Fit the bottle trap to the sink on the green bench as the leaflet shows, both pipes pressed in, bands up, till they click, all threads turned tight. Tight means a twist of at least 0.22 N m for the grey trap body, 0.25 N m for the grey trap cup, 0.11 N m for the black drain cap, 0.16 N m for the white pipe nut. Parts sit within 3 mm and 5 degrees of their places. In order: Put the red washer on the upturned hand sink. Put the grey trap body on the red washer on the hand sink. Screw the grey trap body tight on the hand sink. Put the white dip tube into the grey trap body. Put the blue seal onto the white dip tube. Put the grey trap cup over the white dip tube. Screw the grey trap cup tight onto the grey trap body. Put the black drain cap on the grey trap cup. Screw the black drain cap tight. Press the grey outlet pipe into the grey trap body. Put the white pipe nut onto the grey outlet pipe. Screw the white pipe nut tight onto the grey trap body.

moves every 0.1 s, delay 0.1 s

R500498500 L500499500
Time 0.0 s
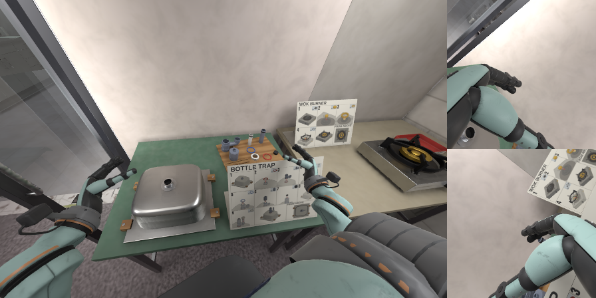C544 R564593348431485571568520570081t513490603i518589604m503590605e591614231 L443574313559490580576473441081t513510603i518411604m503411605e423627216 E472541

R501492504
R503483510
R505476515
R506471518
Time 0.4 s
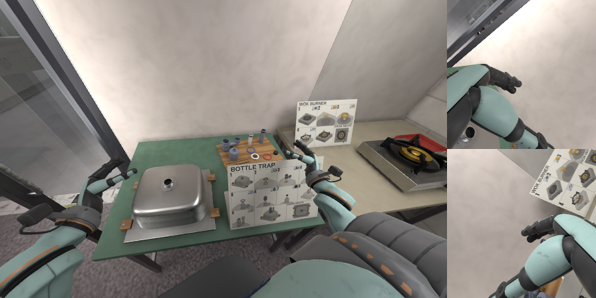C544 R565587352431485571568520570081t513490603i518589604m503590605e595615238 L443574313559490580576473441081t513510603i518411604m503411605e424627216 E472541

R505472517
R504477514 L499499499
R503485508
R501493502
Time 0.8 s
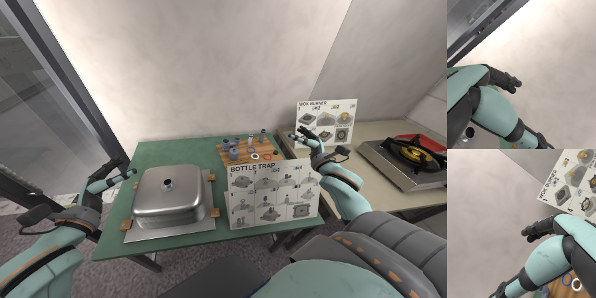C544 R567578358431485571568520570081t513490603i518589604m503590605e601614248 L442574313559490580576473441081t513510603i518411604m503411605e423627216 E472541

hold
hold
hold
hold
R499498499
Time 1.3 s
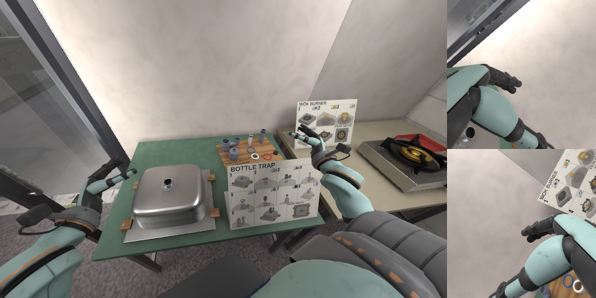C544 R567578358431485571568520570081t513490603i518589604m503590605e601614249 L442574313559490580576473441081t513510603i518411604m503411605e423627216 E472541

R499497499
hold
hold
hold
B499499504
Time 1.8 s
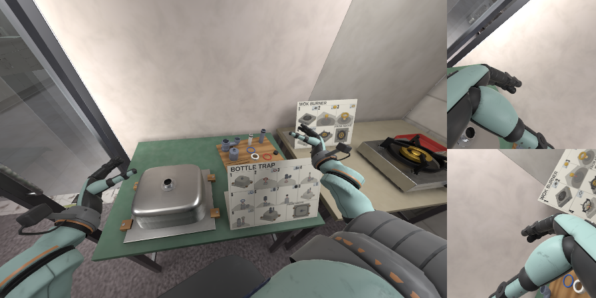C544 R567578358431485571568520570081t513490603i518589604m503590605e601614249 L442574313559490580576473441081t513510603i518411604m503411605e423627216 E472541

B498495513
B496489525
L502498500 B494484538
B492480549
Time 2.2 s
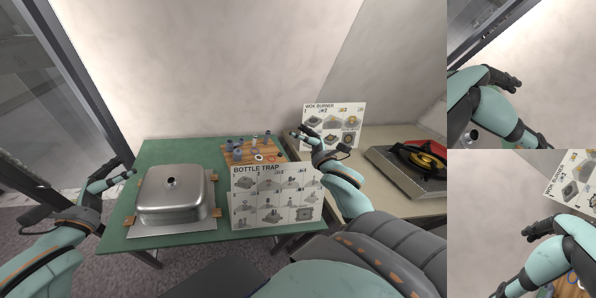C544 R567577358431485571568520570081t513490603i518589604m503590605e602614249 L443574313559490580576473441081t513510603i518411604m503411605e425627216 E472541

B491476558
B490473565
B489471571
B489470575
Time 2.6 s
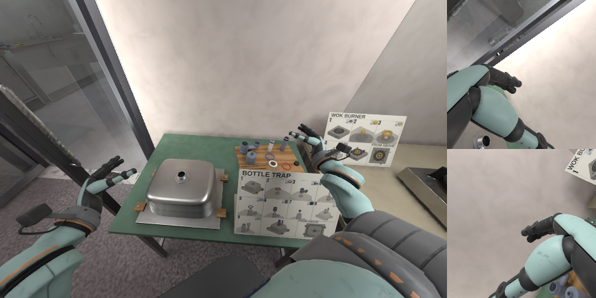C544 R567578358431485571568520570081t513490603i518589604m503590605e601614249 L442574313559490580576473441081t513510603i518411604m503411605e423627216 E472541

B489469576
B489469574
B489471569
B490474563
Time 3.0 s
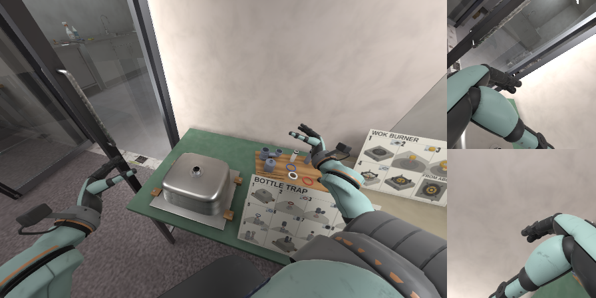C544 R567578358431485571568520570081t513490603i518589604m503590605e601614249 L442574313559490580576473441081t513510603i518411604m503411605e423627216 E472541

B492477556
B493481547
B494486535
B496491522
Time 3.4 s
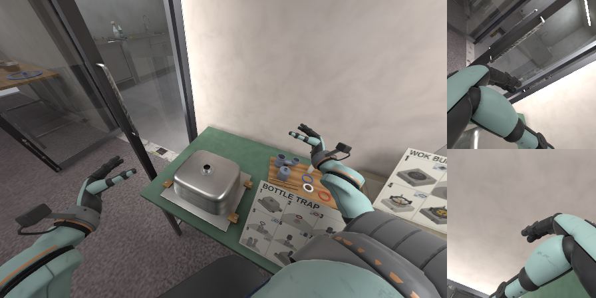C544 R567578358431485571568520570081t513490603i518589604m503590605e600614249 L442574313559490580576473441081t513510603i518411604m503411605e422627215 E472541

B498496510
hold
hold
hold
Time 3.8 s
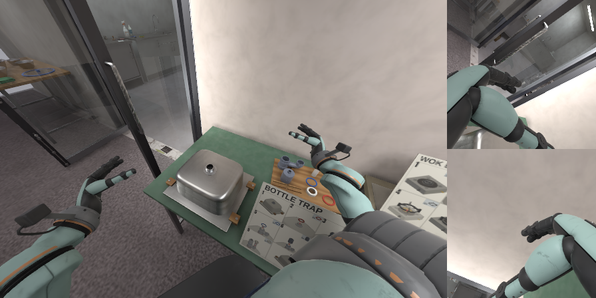C544 R567577358431485571568520570081t513490603i518589604m503590605e601614249 L442574313559490580576473441081t513510603i518411604m503411605e423627216 E472541

hold
hold
hold
hold
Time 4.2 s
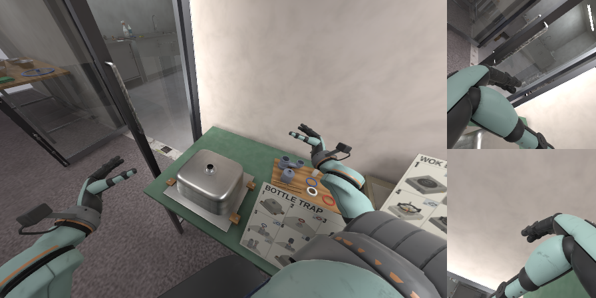C544 R567578358431485571568520570081t513490603i518589604m503590605e601614249 L442574313559490580576473441081t513510603i518411604m503411605e423627216 E472541

hold
E499501
E484507
E460517
E437527
E432529
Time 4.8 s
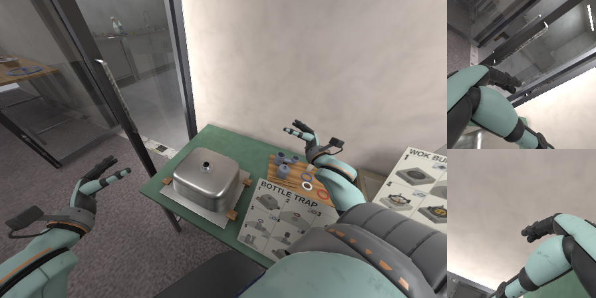C546 R555577364425485564561520576081t513490603i518589604m503590605e599613259 L435573307551490585581473448081t513510603i518411604m503411605e425627209 E467543

E449522
hold
hold
hold
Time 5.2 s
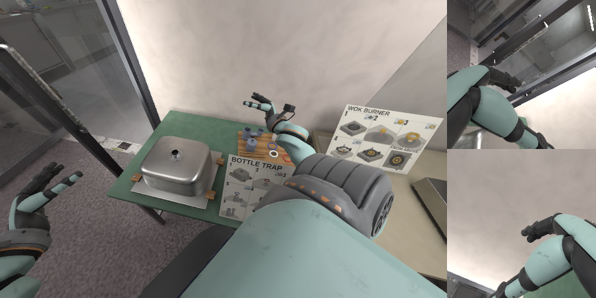C551 R526576373413485547544520588081t513490603i518589604m503590605e592612279 L421572293532490594590473466081t513510603i518411604m503411605e432625194 E454549

hold
hold
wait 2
R502501501499500499500
R508509506494502495500
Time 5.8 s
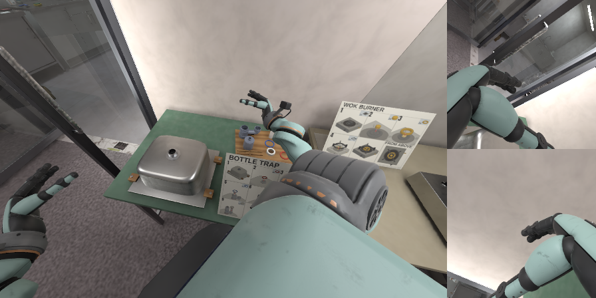C551 R526576374413485546543520588081t513490603i518589604m503590605e592611280 L421572292532490594590473467081t513510603i518411604m503411605e432625194 E454549

R518521512487504489500e514487507
R529531516480506482500e520479510
R539536516475507477500e526470515
R547535512471506473500e529462518
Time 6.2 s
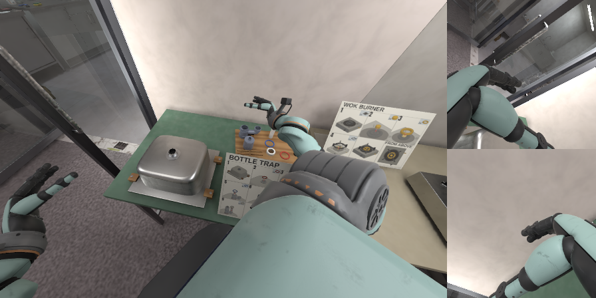C551 R536588380416514552554530579081t513490603i518589604m503590605e601602284 L421572292532490594590473467081t513510603i518411604m503411605e432625194 E454549

R552529504469505470500e528457521
R553519496469503468500e525451523
R549507491471500469500e519452524
R541496488474498472500e514456522
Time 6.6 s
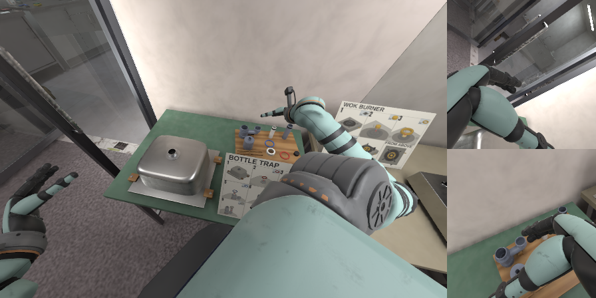C551 R559602380438569537573533560081t513490603i518589604m503590605e611583292 L421572292532490594590473467081t513510603i518411604m503411605e432625194 E454549

R531489488478496476500e509461521
R521487491483495482500e505470517
R512489494489497488500e503479511
R506494497495499494500
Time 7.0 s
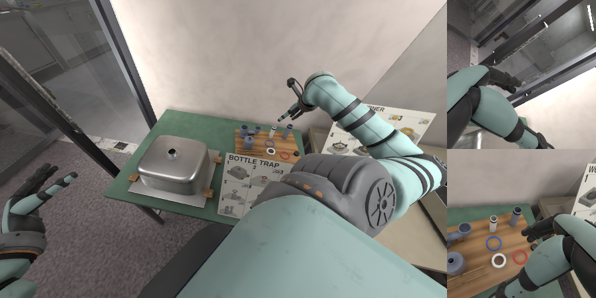C551 R572599375462592511578526556081t513490603i518589604m503590605e614570299 L421572292532490594590473467081t513510603i518411604m503411605e432625194 E454549

R501497498
hold
hold
hold
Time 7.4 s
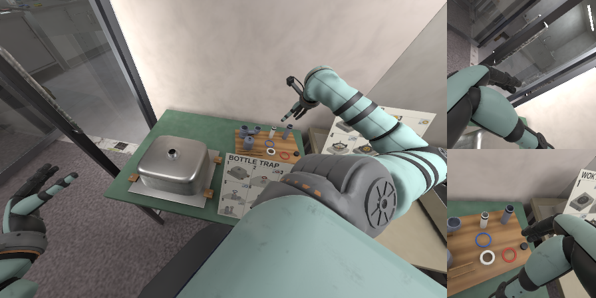C551 R573598375465593508579525556081t513490603i518589604m503590605e614569300 L421572292532490594590473467081t513510603i518411604m503411605e432625194 E454549

Rm500498500
Ri498500500m500484499
Ri497500500m500463488
Ri496500500m501454468
Ri497500500m502465463
Rm501485474
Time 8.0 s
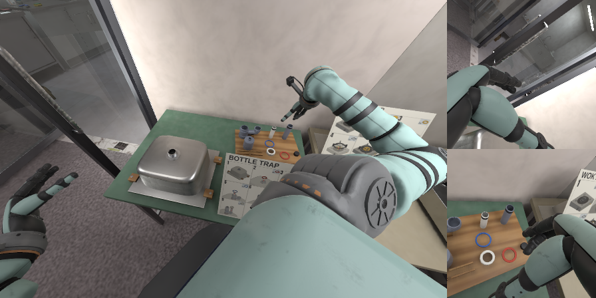C551 R573598375465593508579525556065t513490603i514589604m504545584e614569300 L421572292532490594590473467081t513510603i518411604m503411605e432625194 E454549

hold
Rm500499494
hold
R499499500
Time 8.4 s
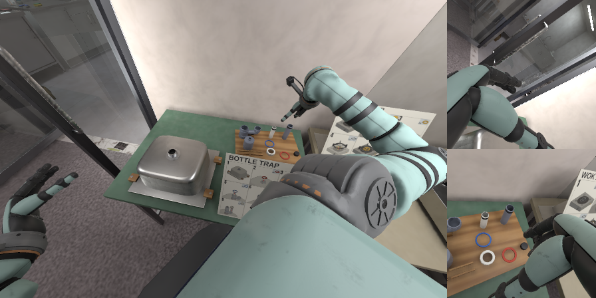C551 R573598375465593508579525556061t513489603i513589604m505537564e614569300 L421572292532490594590473467081t513510603i518411604m503411605e432625194 E454549

R498504502499499501500
R495511504498499504500e499502502
R491519508498500506500e499500504
R488527511498500508500e497502507
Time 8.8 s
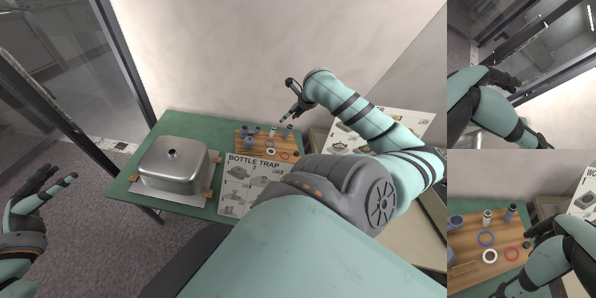C551 R572602376461592506578530556061t513489603i513589604m505536563e613569301 L421572292532490594590473467081t513510603i518411604m503411605e432625194 E454549

R488534513498499510500e497504506
R489541515499499510500e496504508
R490547516501499510500e495503510
R494552516503499509500e495504509
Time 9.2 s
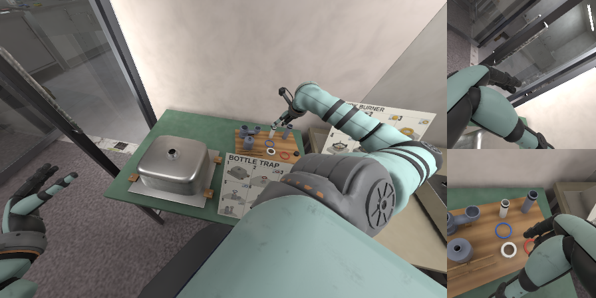C551 R566619383449586502572542556061t513489603i513589604m505536563e611570305 L421572292532490594590473467081t513510603i518411604m503411605e432625194 E454549

R501555515505498507500e494505510
R508557513507497505500e494503511
R516555510510495502500e494503511
R524550506512493499500e495502509
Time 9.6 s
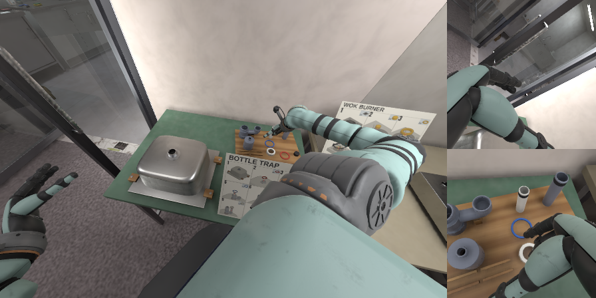C551 R567644389441580506565544562061t513489603i513589604m505536563e609572310 L421572292532490594590473467081t513510603i518411604m503411605e432625194 E454549

R530544502513490497500e495501509
R534537498514487495500e495501509
R537529495514485493500e495500508
R538520492513483493500
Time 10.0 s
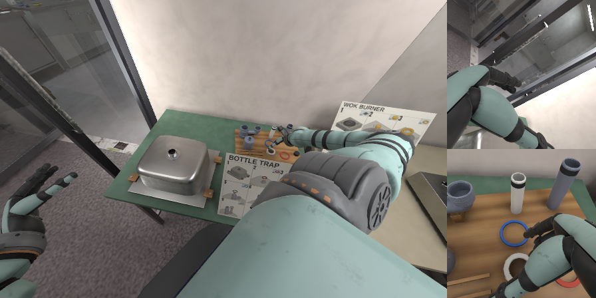C551 R581663390443582511555527579061t513489603i513589604m505536563e606571315 L421572292532490594590473467081t513510603i518411604m503411605e432625194 E454549

R537511490511482493500
R534504489510483493500e497499505
R529499488508484494500e498500505
R525494490507485495500e498499504
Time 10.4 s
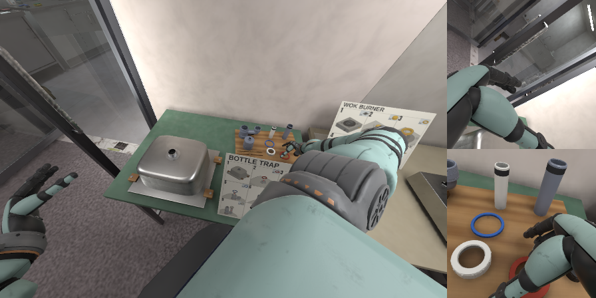C551 R596668386449585510533509594061t513489603i513589604m505536563e605571317 L421572292532490594590473467081t513510603i518411604m503411605e432625194 E454549

R520493490505486496500e498499504
R515493492503489498500e497499504
R510494494502493499500e498500503
R505495496501496499500
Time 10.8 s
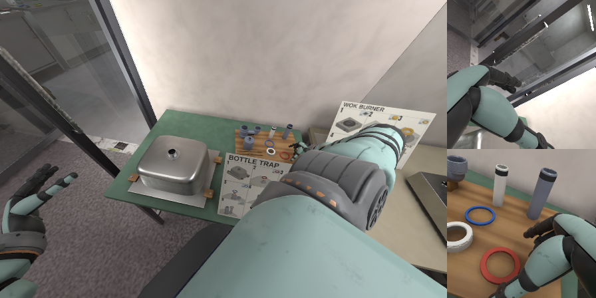C551 R605666383451587506515501599061t513489603i513589604m505536563e604570319 L421572292532490594590473467081t513510603i518411604m503411605e432625194 E454549

hold
hold
hold
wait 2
R499497499
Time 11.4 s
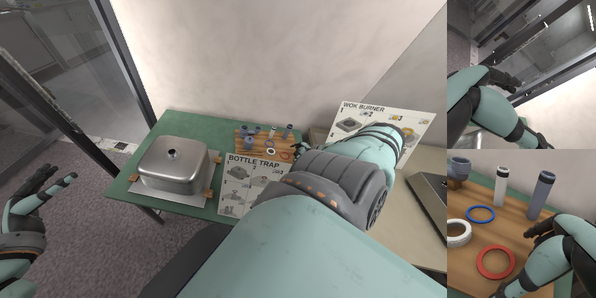C551 R606665382452587506513501599061t513489603i513589604m505536563e604570319 L421572292532490594590473467081t513510603i518411604m503411605e432625194 E454549

hold
hold
hold
R494508504501500500500t500505501i500495501
R488518509t500509500i499490499
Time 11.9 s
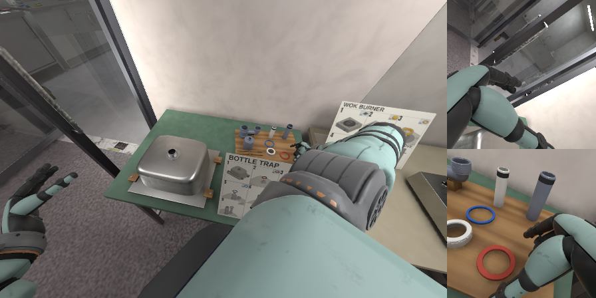C551 R605666382452587506513500599060t513490603i513589604m505536563e603572319 L421572292532490594590473467081t513510603i518411604m503411605e432625194 E454549

R487518509501500499500t500509498
R489515506t500506496i500495496
R491513502t500505500i500497500m500500499
R492511500t500509501i501491499m500500498
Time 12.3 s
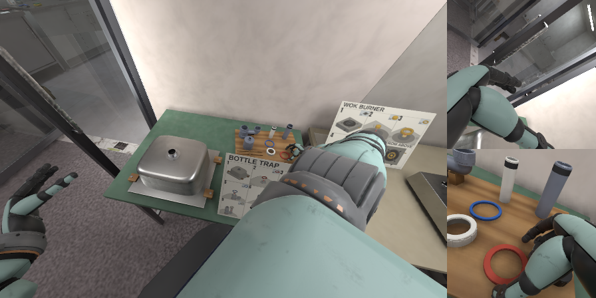C551 R600674386452588506512499599044t513500601i513578602m505536563e599580320 L421572292532490594590473467081t513510603i518411604m503411605e432625193 E454549

R495506500t500501499i500500499m500500499
Rt499506499i500497500
R497505500t499510499i500494500m500500497
Rt497498499i500504499m500500501
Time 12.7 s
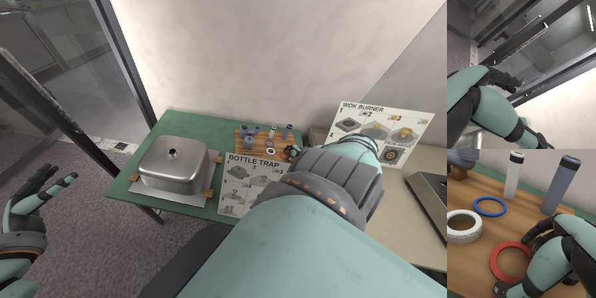C551 R599675387452588506512500599039t515503601i513574602m505536562e599582321 L421572292532490594590473467081t513510603i518411604m503411605e432625195 E454549

Rt497497497i500502496
R498505499t497500501i500499500m500500502
R499505499t498504500i500495499m500500499
R499506499t497506500i500494499m500500498
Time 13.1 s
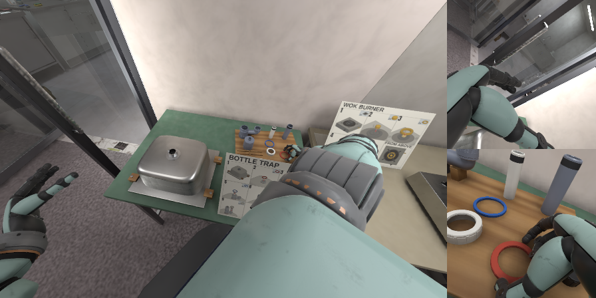C551 R599676387452588506512500599039t516504600i513574600m505536562e599582321 L421572292532490594590473467081t513510603i518411604m503411605e432625194 E454549

R498508499t497507499i500493498m500500497
R498508499t497504499i500497499
R498509500t496503500
hold
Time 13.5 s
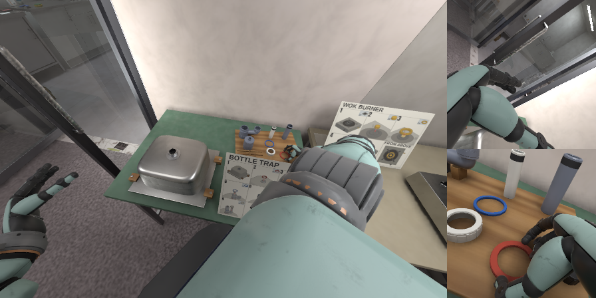C551 R600676387452588506512500599036t517506599i514571598m505536559e598583322 L421572292532490594590473467081t513510603i518411604m503411605e433625195 E454549

hold
Rt496504500i499498500
hold
R498507499
R498504499
